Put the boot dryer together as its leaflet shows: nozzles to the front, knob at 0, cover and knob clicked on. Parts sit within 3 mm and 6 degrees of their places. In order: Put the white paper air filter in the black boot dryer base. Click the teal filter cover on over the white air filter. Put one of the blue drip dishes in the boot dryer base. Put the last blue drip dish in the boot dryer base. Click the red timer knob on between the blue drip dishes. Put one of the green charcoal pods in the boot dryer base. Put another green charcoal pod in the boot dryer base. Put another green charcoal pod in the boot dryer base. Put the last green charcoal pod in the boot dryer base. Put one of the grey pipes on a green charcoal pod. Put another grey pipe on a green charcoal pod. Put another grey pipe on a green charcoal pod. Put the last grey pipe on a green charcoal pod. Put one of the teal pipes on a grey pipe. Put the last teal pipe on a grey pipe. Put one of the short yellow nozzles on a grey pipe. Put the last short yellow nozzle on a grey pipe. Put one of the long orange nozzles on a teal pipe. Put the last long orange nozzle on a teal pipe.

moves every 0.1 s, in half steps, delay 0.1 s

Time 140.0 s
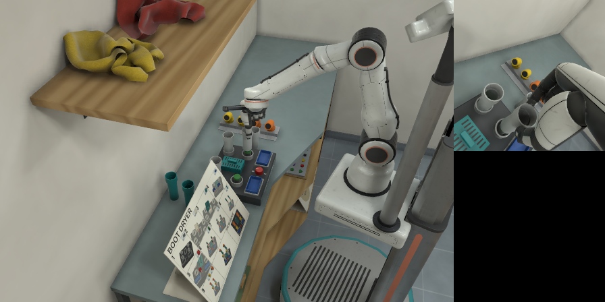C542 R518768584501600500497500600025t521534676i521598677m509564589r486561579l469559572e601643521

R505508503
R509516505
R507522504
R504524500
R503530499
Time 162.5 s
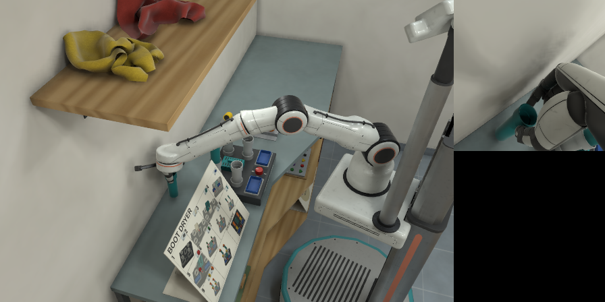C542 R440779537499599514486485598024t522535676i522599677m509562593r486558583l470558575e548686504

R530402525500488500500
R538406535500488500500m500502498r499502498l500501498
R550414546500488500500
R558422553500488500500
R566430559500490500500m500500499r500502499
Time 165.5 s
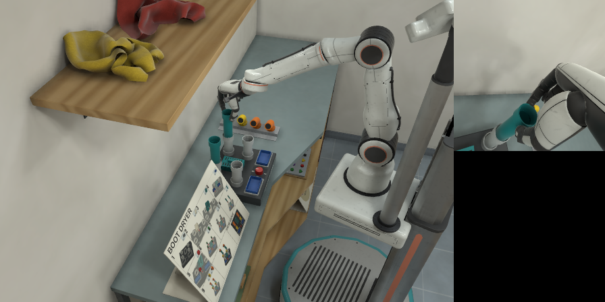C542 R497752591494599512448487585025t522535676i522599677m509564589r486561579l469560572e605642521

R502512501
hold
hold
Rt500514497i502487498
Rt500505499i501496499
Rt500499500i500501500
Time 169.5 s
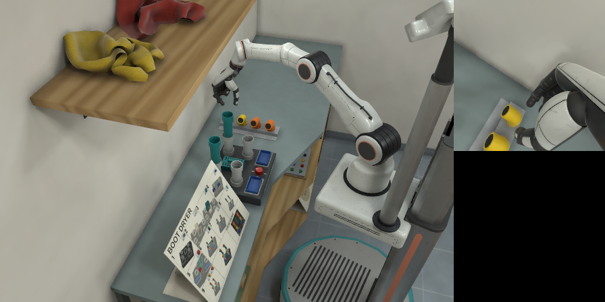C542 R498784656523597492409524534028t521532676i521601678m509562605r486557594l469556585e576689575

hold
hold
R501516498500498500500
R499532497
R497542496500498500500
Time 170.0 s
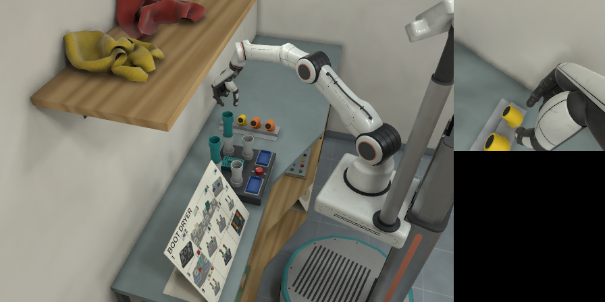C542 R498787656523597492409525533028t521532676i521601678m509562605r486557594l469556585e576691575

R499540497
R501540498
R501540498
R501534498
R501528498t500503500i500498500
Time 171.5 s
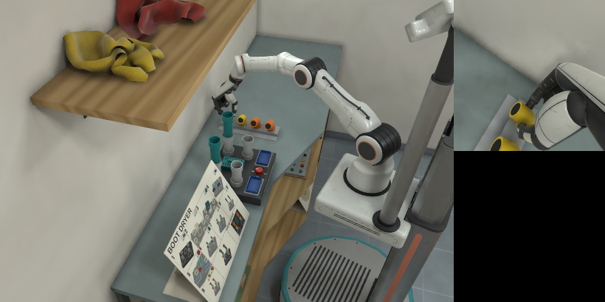C542 R497801656523597492409524533014t521541676i522592677m509562597r486557586l470558578e574697577

R501462498500498500500m500500496r500501496l500501497
R502444496502490501500m500500496r500501496l500501497
R503434495500480500500m500500496r500501497l500501497
R505420487500468500500
R510404476500458500500m500501497r499502498l500500498
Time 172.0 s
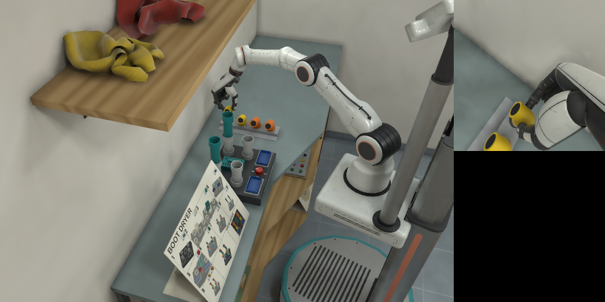C542 R498787655524597497405524519014t521541676i522592677m509562591r486559581l469559573e576691576

R520400461499452497500
R528408445497452496500
R537426429496452498500
R543442416496452498500
R549462406496452498500
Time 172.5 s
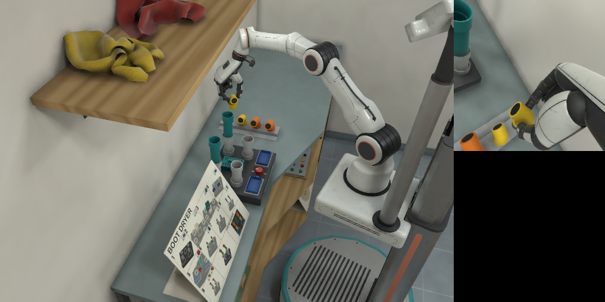C542 R505765640523597509406524476015t521541676i522592677m509563589r486560580l469559572e582673567

R551474400497452496500
R552484399496452495500
R549486397496450495500
R545486395496450495500
R541484395496452495500
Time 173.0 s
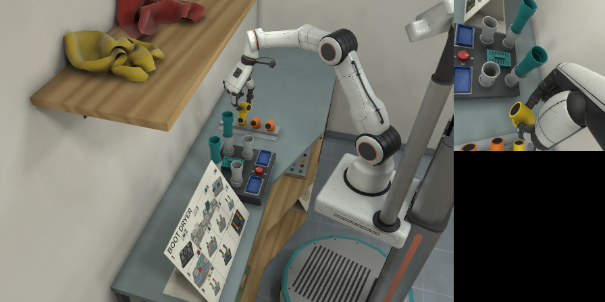C542 R517761617518597518424525440015t521541676i522592677m509563589r486560580l469559572e589659556

R531482392496452495500
R522482392497452496500
R512486394497452496500
R506496406496458495500
R503514434496468495500
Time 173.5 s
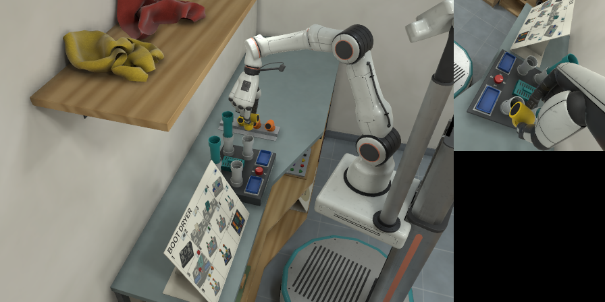C542 R522757587509597525461526412015t521541676i522592677m509563589r486560580l469559572e596648538

R502524465496480498500
R500520487496490498500
hold
R503500499t503526492i503476492m500501500r500501499
hold
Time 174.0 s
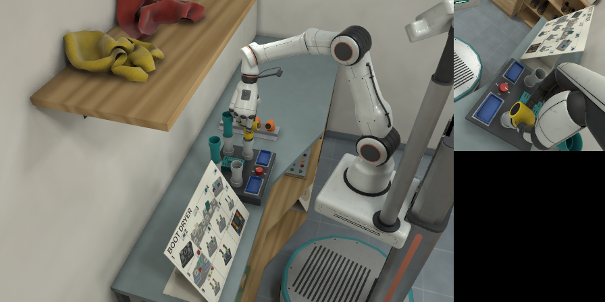C542 R522760583508597524470525408015t521541676i522592677m509563589r486560580l469559572e594649538

hold
R500506500497502501500
R498516499496502500500
R498522499
R501522498
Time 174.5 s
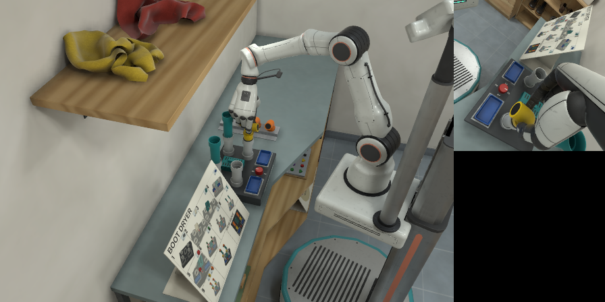C542 R521764583508597522470523408015t522542676i522592677m509564589r486561579l469559572e592650540

R503524499
R503524499
R503514499
hold
hold
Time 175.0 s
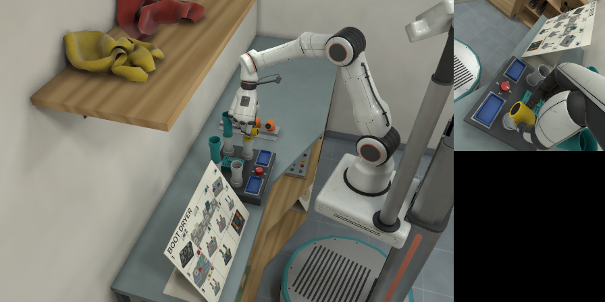C542 R521768582508597522470523408015t522542676i522592677m509564589r486561579l469559572e591651541

Rt502523493i503478493
Rt501510498i501490498
R503498499500502500500t500499500i501500500
Ri500501500
Rt500499500i500501500
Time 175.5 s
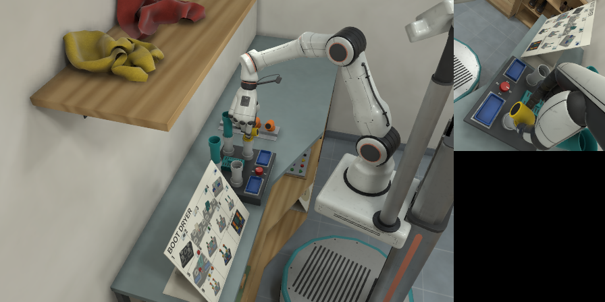C542 R521768582508597522469524408018t521539676i521594678m509564589r486561579l469559572e591651541

Rt500498500i500502500
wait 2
Rt500499500m500499503r500499502l500499502
R501484498t500496500i500503500m500499508r500499505l501498505
R501464498m500499508r500498505l501498504
R502444501500502500500t500496500i500503500m500501506r500498509l501498507
R501434503500508500500m500502505l500499505
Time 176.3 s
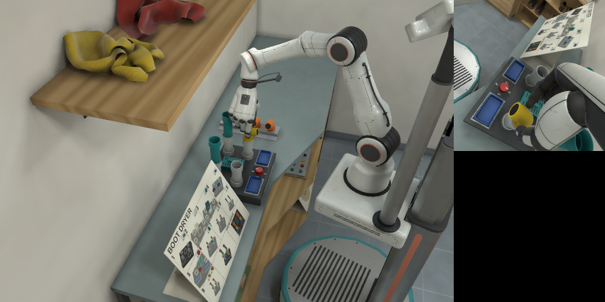C542 R521764582508597522469523408025t521534676i522599678m509563597r486559585l469557577e593650539

R499428520500524500500m500500503r500501505l500500504
R496426543500542500500i499501500m500500503r500500503l501500502
R494452569498554499500m500500503l501500502
R491490592500558500500r500499502l501500502
R491526601501556498500m499499502l500500502
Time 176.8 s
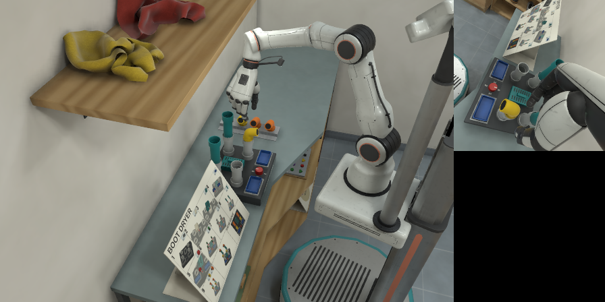C542 R520748593515597518440523424028t521533676i521601678m509563602r486558593l470556583e596650542

R491542601502556501500
R491550596502554501500m500499502
R493554593504554502500
R493556596504556502500
R493554593505556503500
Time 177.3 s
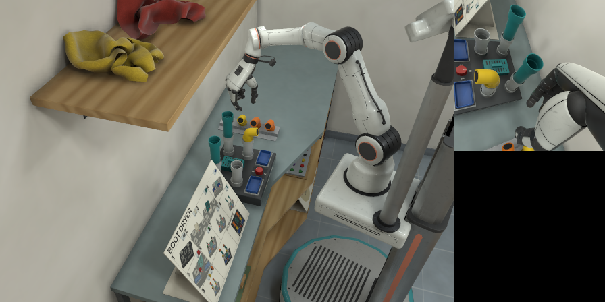C542 R518759617524597507412525459027t521533676i521601678m509562605r486557594l469556584e591657554

R492556595506556501500
R493556593506554501500
R494558587505554503500
R495564579505552503500
R496560556505542503500
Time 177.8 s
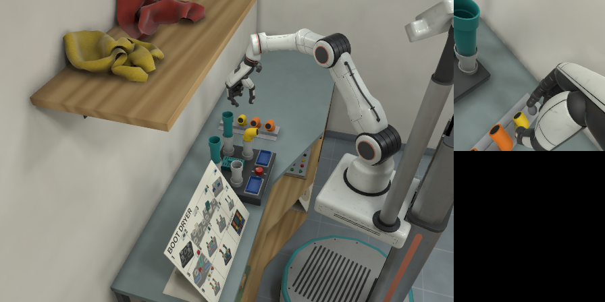C542 R515775644525597494404526514027t521533676i521601678m509562605r486557594l469556584e586672569

R496548529505530503500
R499528511506518501500
hold
hold
R501500498
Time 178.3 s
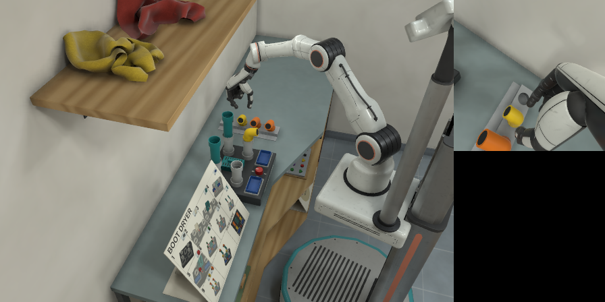C542 R515784650523597490409525533027t521533676i521601678m509562605r486557594l469556584e585674570

hold
hold
R499514497
R498530499502498501500
R498542499
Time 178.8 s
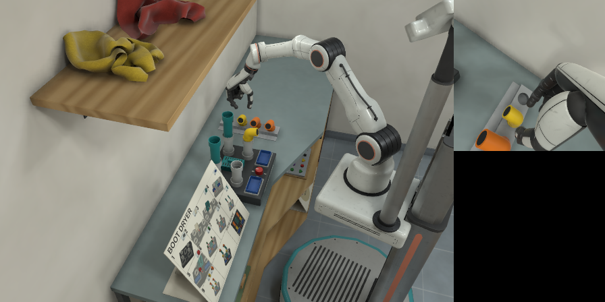C542 R515786650523597492409525533027t521533676i521601678m509562605r486557594l469556584e585675571

R501538498
R501538498
R501536498
R501536498
R501528498t500501500i500498500
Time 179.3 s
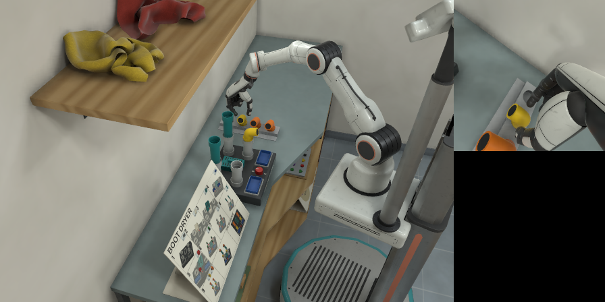C542 R514796650523597492409525532027t521533676i521601678m509562605r486557594l469556584e583679573

R501516498t500507500i500492500
R503506499t500510500i500489500
R503500499t500510500i500490500
R501500498t500501500i500497499
Rt501510497i502488496m500500497r500500497l501500497
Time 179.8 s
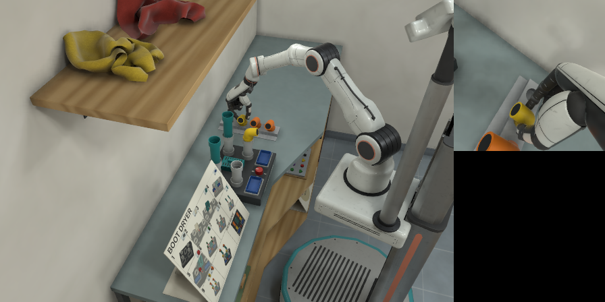C542 R514801650523597492409524532016t521540676i521593679m509562605r486557594l469556584e583681574

Rt502520494i504478493m500499495r500500496
Rt503526492i504476492m500500495r500500496l501501496
Rt503526492i504475492m500500495r500500496l501501496
R501496498m500500496r500500496
R501482498t502526492m500500496r500501496l500501497
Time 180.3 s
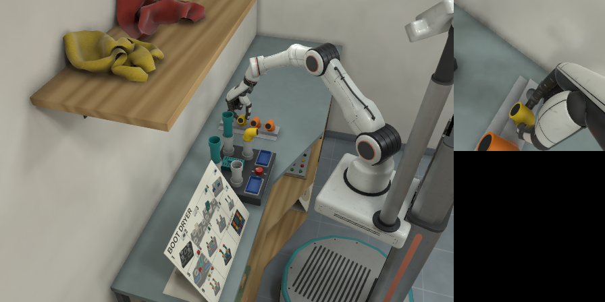C542 R514801650523597492409524532014t522541676i522591677m509562598r486557588l470557579e582681574

R502464496m500500496r500501496l500501497
R504450488500498500500m500500496r500501496l500501497
R507442479500494500500m500500496r499501496l500501497
R508430463500490500500m500501496l500501497
R510416451500488500500r499502498
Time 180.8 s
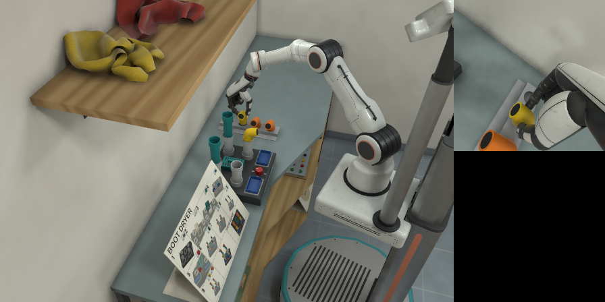C542 R515790647523597494408524530014t521541676i522592678m509562592r486558582l469559574e586672568

R509410444498488499500
R509410439498486499500
R509412435498486499500t503526492m500501499r500502499
R509412430496486498500
R507418425496482498500
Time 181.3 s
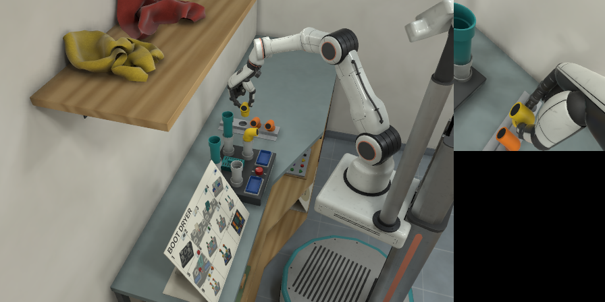C542 R517769633523597497405523520015t522541676i522592678m510563589r486560580l469559573e592659557

R506424422497476496500
R503432416497464496500
R500440408496454498500
R498454400496450498500
R495466396496450498500
